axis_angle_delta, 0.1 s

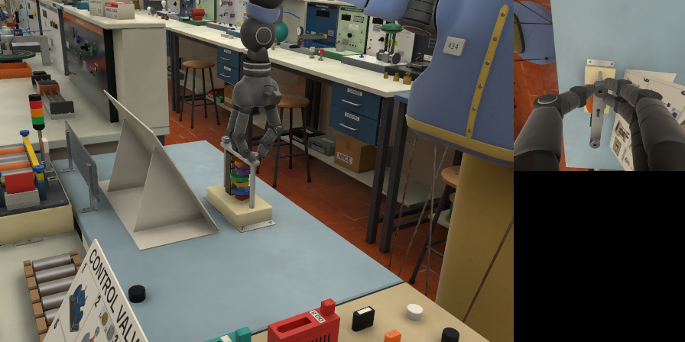R 665 -147 187, 0 0 -100, 100 2 0, 13, tips 0 -19 176, 15 16 177, -15 16 177. Base. Camera 1208 801 567, -47 -80 -37, -87 49 3

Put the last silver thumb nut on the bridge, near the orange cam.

position: -0.2 0.0 0.1; rotation: 0.05 0.15 0.99 2.0; gripper: 1.4; thumb: 0.0 -0.1 0.0; index: 0.0 0.2 0.0; middle: 0.0 0.2 0.0
